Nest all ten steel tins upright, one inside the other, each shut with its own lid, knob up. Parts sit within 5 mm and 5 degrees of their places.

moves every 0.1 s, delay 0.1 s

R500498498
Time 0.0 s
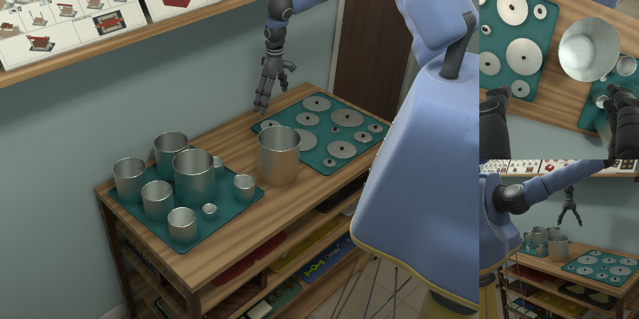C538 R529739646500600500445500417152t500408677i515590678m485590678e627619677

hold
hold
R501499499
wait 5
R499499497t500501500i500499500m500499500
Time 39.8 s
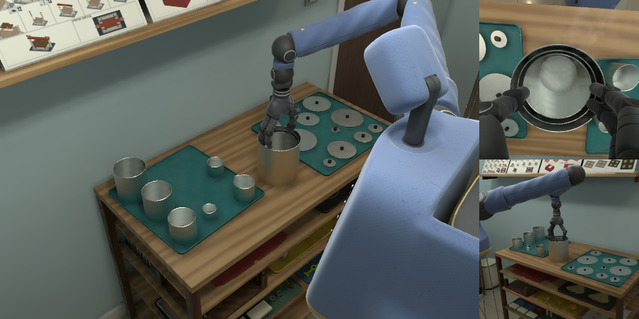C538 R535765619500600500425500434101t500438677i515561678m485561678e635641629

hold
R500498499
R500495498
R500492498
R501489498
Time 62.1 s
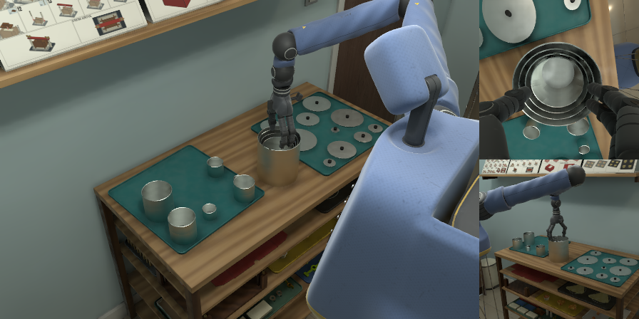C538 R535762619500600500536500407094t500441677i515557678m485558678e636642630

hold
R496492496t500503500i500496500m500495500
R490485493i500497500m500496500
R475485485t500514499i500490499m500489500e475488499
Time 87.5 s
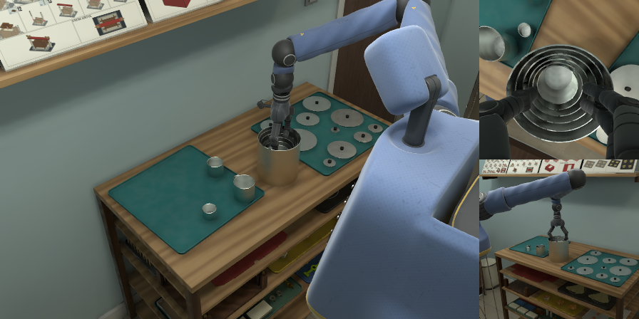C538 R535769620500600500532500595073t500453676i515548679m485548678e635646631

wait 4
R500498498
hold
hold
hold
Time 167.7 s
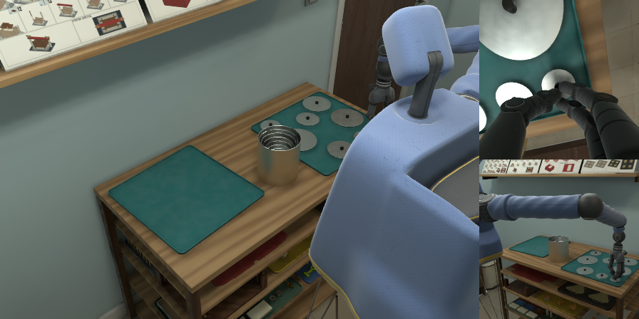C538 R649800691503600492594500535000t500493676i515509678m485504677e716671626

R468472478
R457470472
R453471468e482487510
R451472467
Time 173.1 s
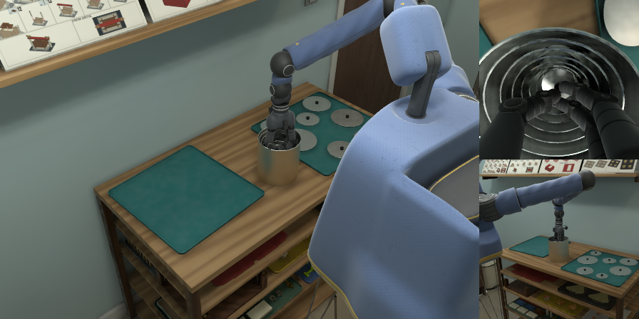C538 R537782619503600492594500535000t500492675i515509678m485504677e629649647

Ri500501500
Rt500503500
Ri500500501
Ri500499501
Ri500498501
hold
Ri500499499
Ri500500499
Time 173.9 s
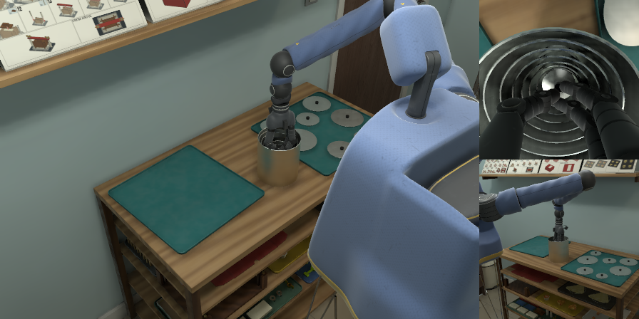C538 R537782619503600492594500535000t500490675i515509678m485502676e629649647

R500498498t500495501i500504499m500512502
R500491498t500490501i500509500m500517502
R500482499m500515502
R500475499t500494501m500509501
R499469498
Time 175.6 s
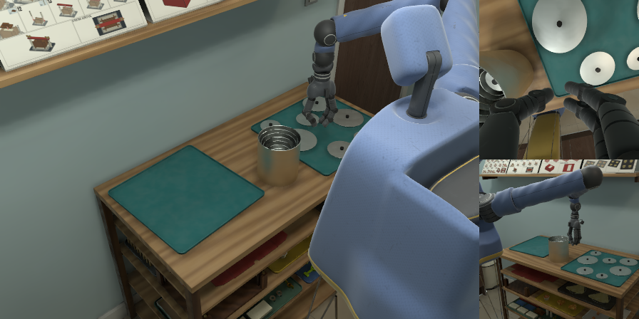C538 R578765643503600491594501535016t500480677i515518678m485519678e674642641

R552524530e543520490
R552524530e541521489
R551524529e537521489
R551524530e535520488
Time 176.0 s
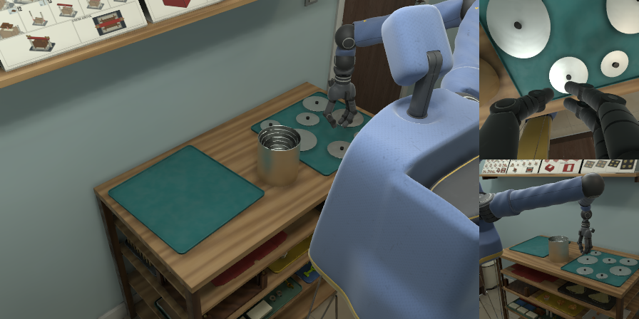C538 R600775656503600491594501535016t500480677i515518678m485519678e693650636

R551525530e531519488
R551526529
R547526527e527525489
R542525524e522526491
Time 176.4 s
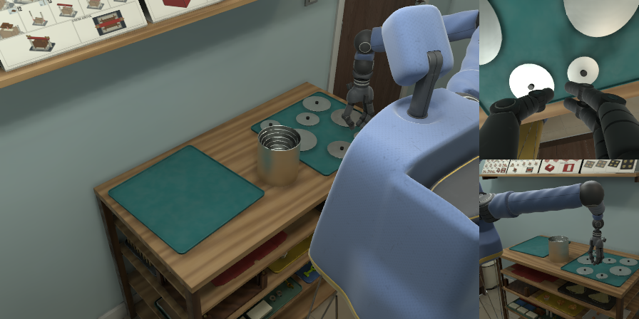C538 R622787668503600491594500535016t500480677i515518678m485519678e707658631

R528523516e513519495
R513519508e502509500
R503511502
hold
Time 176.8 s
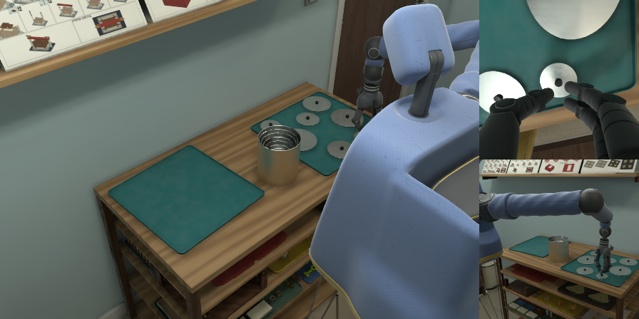C538 R633797675503600491594500535016t500480677i515518678m485519678e712666628

hold
hold
hold
hold
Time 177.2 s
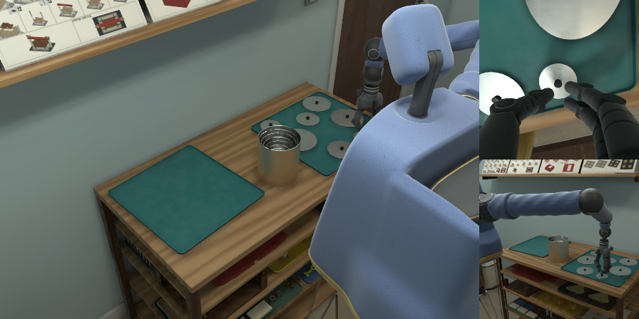C538 R633797675503600492594500535016t500480677i515518678m485519678e712666628

hold
R499497498
hold
hold
hold
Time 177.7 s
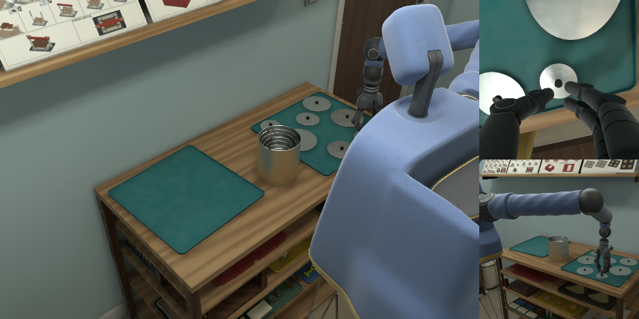C538 R633797675503600492594500535016t500480677i515518678m485519678e712666628

R500504499t500505500i500495500m500495500e500508501
R500510499e501514501
R500510499t500505500i500495500m500495500
R500506499t500505500i500495500m500495500
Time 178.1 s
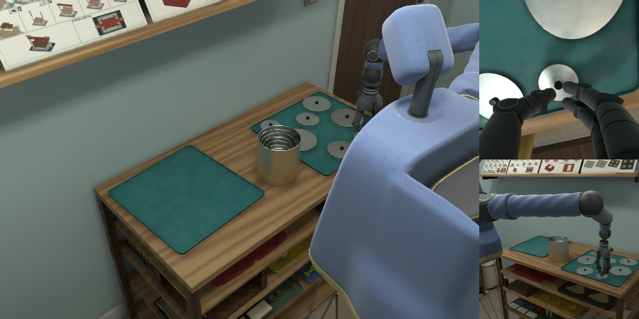C538 R633800675503600491594500535008t500484677i515514678m485515678e712669629

R499501499t500505500i500495500m500495500
Rt500505500i500495500m500495500
Rt500501500i500499500m500499500
Rt500504498i500497498m500497498
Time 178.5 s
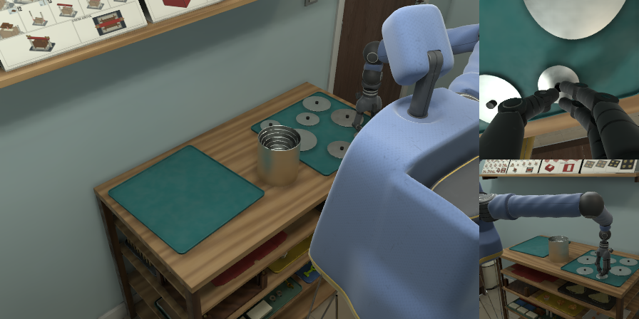C538 R632801675503600492594500535000t500489677i515510678m485510678e712670629

Ri500497498
Rt500505498i500496499m500496499
hold
Rt500504499i500496499m500497500
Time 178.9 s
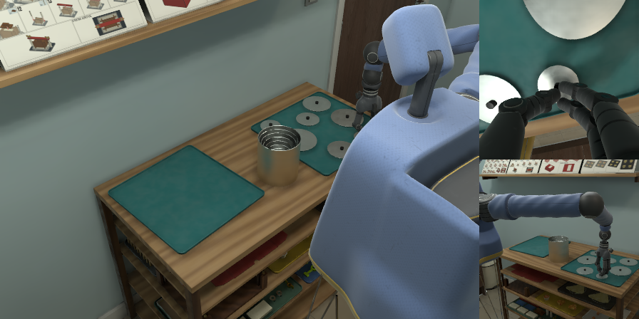C538 R633801675503600492594500535000t500492676i515508678m485507677e712670629

Rt500505498m500497499
R500498499i500495498
R500496499t500506497m500497498
R498486497t500507496i500494497
R495474495t500508496i500493497m500496498
R484464489t500508496
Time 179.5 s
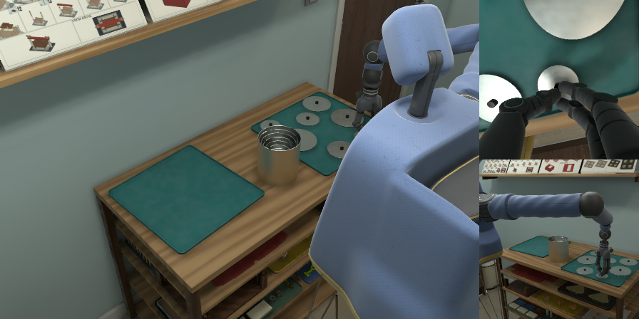C538 R632799675503600492594500535000t500492675i515509678m485505676e713669628

R473460482500500500500t500509496i500491496m500495498
R463460477e486484507
R460465474t500510496i500490496m500495498e480485510
R458468472e478486511
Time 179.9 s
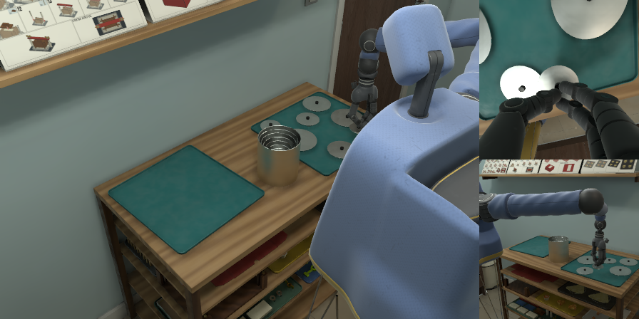C538 R622784669503600492594500535000t500492675i515509678m485505676e711665629

R456471472e475485512
R456473471e472483512
R455473470t500509495e468477512
R454474470e464472511
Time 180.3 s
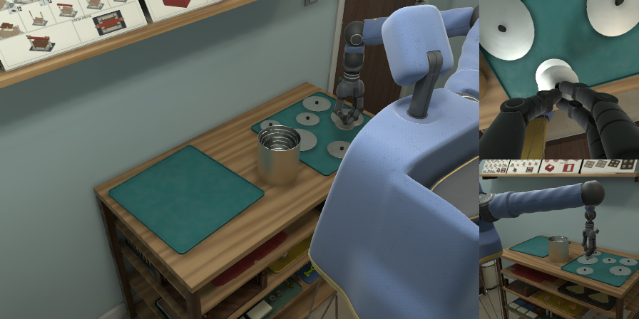C538 R604772658503600492594500535000t500493676i515509678m485505676e700657634

R454475470e464474510
R455477470e465481509
R455477471e464485509
R455478470e459478507
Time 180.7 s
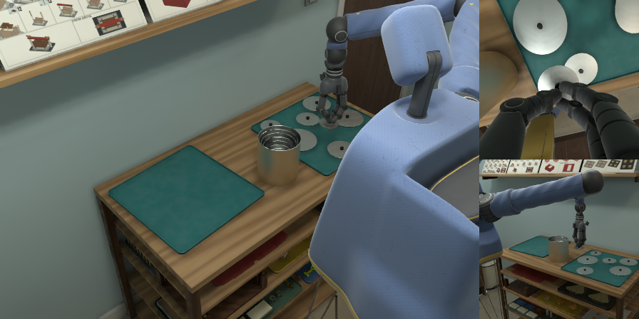C538 R585762646503600493594499535000t500493675i515509678m485505676e684646639

R454478471e456469503
R453479470e455473502
R453480469e457483503
R453484468e456489503
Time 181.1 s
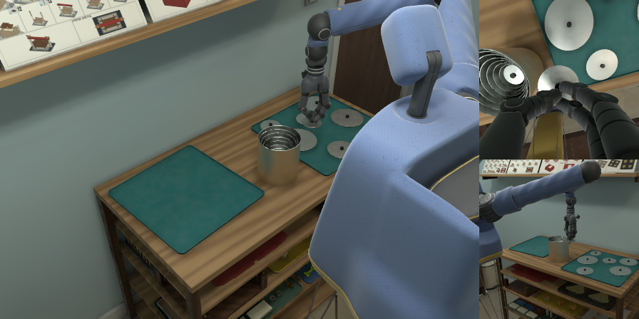C538 R565753635503600493594499534000t500493675i515509678m485505676e665634641

R453487469e454491502
R456495471e456497502
R462503475e460501502
R476513484
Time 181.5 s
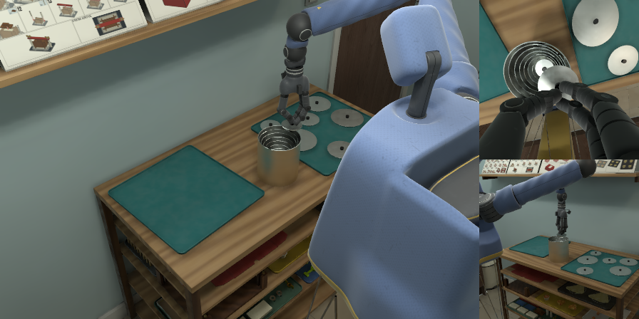C538 R545749622504600493594499535000t500493675i515509678m485505676e644629642

R489517492
R499513497
R501504499
hold
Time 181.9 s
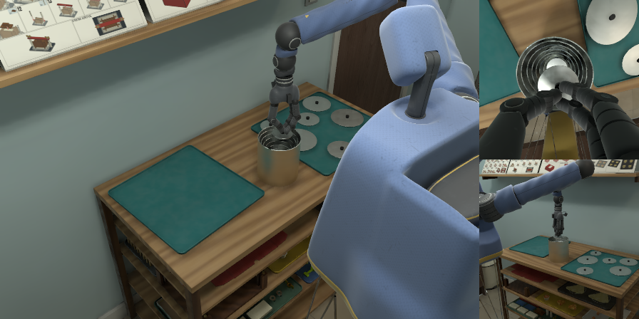C538 R539755618503600492594499535000t500493675i515509678m485505676e636632643

hold
R495505498
R492512498
R494520499
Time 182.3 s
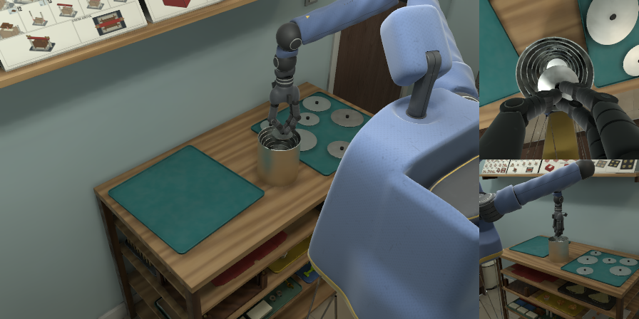C538 R538756618503600492594500535000t500493675i515509678m485505676e635633643

R498525499
R501529498
R500528498e495518505
R500525498e495515504
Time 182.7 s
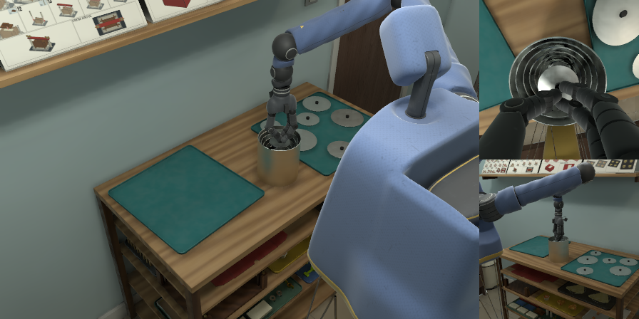C538 R537766619503600492594500535000t500493675i515509678m485505676e632640645

R500520498e497513503
R500515498
R500509499
R500506499
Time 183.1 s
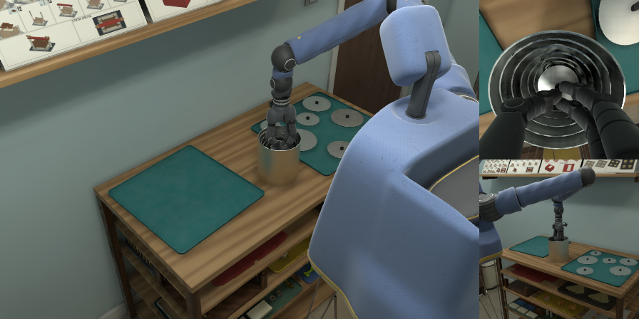C538 R537776618503600492594500535000t500493675i515509678m485505676e630645646

R500505499
R500503498
hold
hold
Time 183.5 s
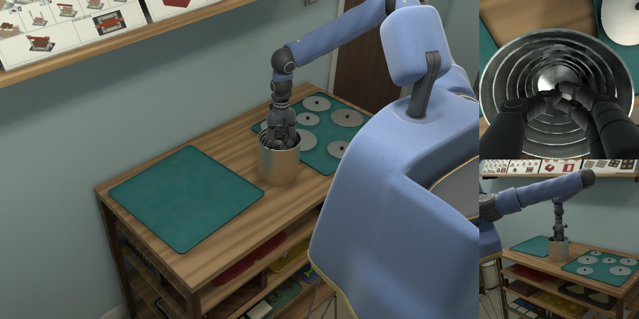C538 R537779619503600492594500535000t500493675i515509678m485505676e629647647

R500498499
hold
hold
Rt500507496i500492496m500497498
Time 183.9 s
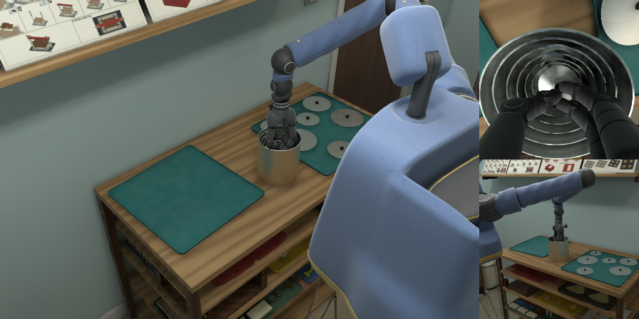C538 R537779619503600492594500535000t500493675i515509678m485505676e629647647

Rt500499499i500499498m500503500
Rt500490501i500506499m500511501
Rt500488502i500509500m500513502
Rt500489502i500510501
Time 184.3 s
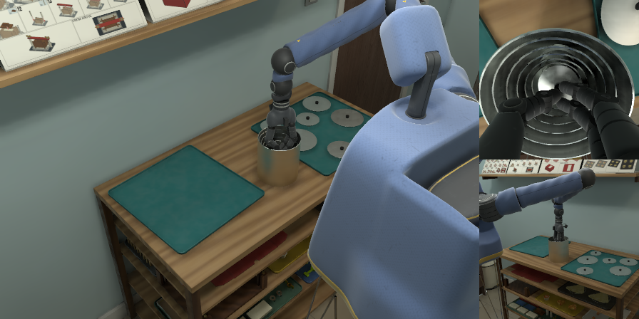C538 R537779619503600492594500535000t500491675i515509677m485508676e629647647

Ri500506501
Rt500498500i500502500m500504501
hold
R500497498m500504501
R500494498
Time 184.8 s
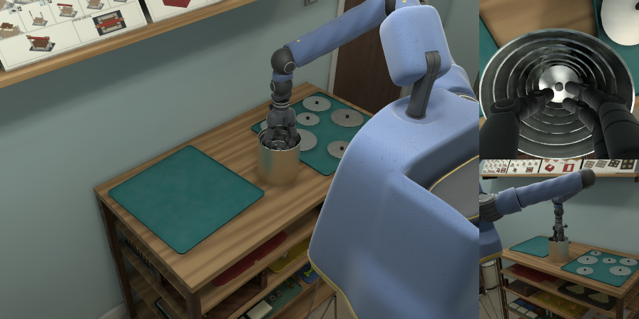C538 R537779619503600492594500535015t500480677i515518678m485517678e629647647

R500487499m500504501
R500478499
R500466498m500499500
R500453498e509474493
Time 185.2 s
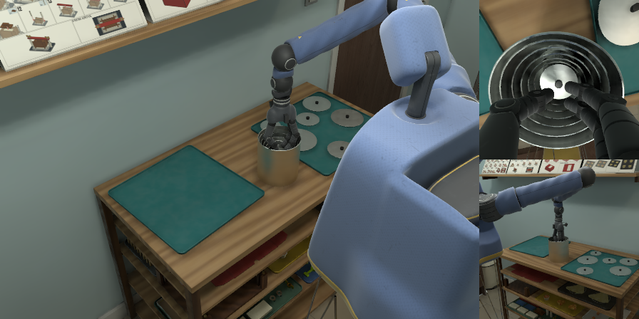C538 R537774619503600492594500535017t500480677i515518678m485520679e631644646

R499452506e511473493
R498461517e510480494
R498477532e508491497
R497494545501500500500e505500500
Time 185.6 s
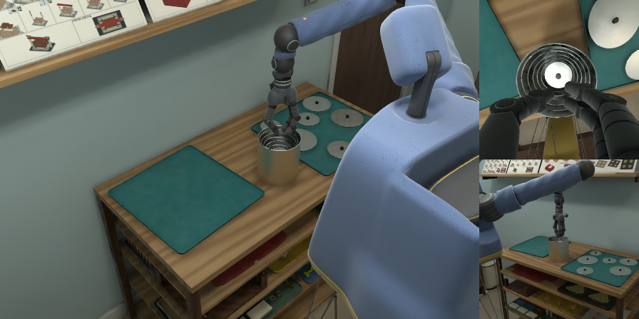C538 R537756622502600492594500535016t500480677i515518678m485519678e635633643

R496507552e501507503
R497515553502500501500e498512504
R497519552503500501500e496513504
R497521551504500501500
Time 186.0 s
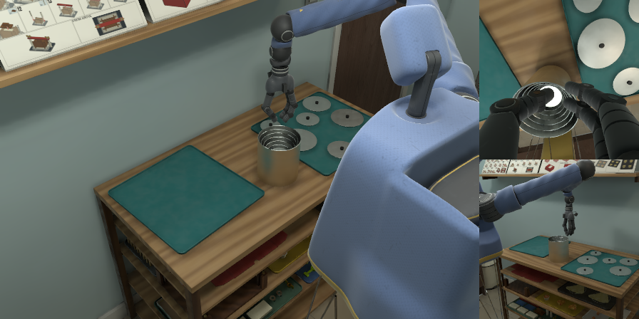C538 R536756640502600492594500535016t500480677i515518678m485519678e636635644

R497523549
R497525549503500501500
R497526549503500501500
R497527548503500501500
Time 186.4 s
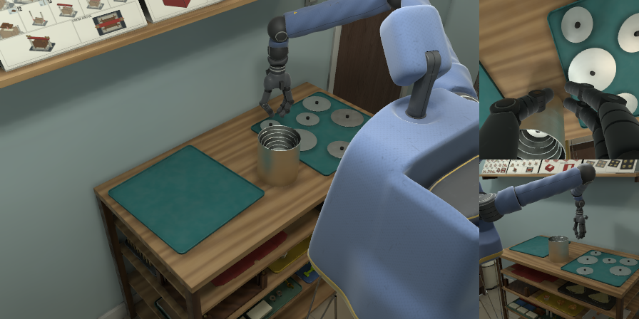C538 R535767665501600495594500535016t500480677i515518678m485519678e633641645

R497529547503500501500
R497532546503500501500e484530505
R497535541503500501500e485538506
R498538536503500501500
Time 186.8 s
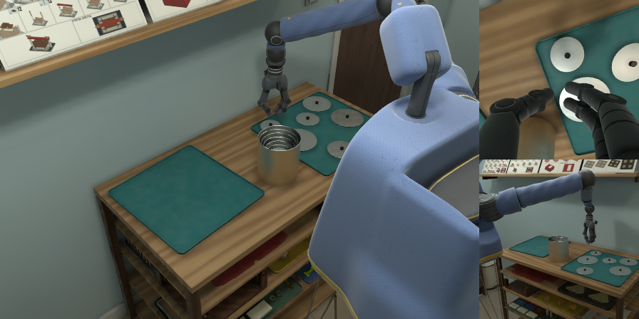C538 R534779685501600497594500535016t500480677i515518678m485519678e626650647

R499537525
R499531512
R499520503
hold
